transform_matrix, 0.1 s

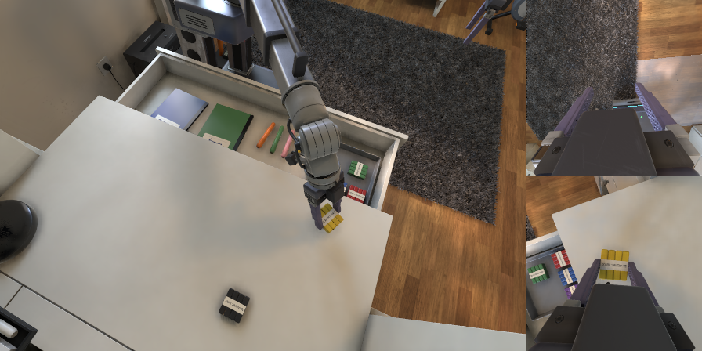R 539 -715 164, 36 -17 -92, -43 -90 0, 51. L 793 169 150, 0 0 -100, 0 -100 0, 80. Camera 463 -950 764, -16 40 -90, 91 42 2
right matrix: 0.827 -0.429 0.365 0.539 -0.394 -0.903 -0.170 -0.715 0.402 -0.003 -0.915 0.164; gripper: 0.051
left matrix: 1.000 0.000 0.000 0.793 0.000 -1.000 0.002 0.169 0.000 -0.002 -1.000 0.150; gripper: 0.080

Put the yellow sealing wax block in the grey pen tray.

right matrix: 0.846 -0.381 0.373 0.536 -0.350 -0.925 -0.149 -0.684 0.402 -0.004 -0.916 0.164; gripper: 0.042
left matrix: 1.000 0.000 0.000 0.793 0.000 -1.000 0.001 0.169 0.000 -0.001 -1.000 0.151
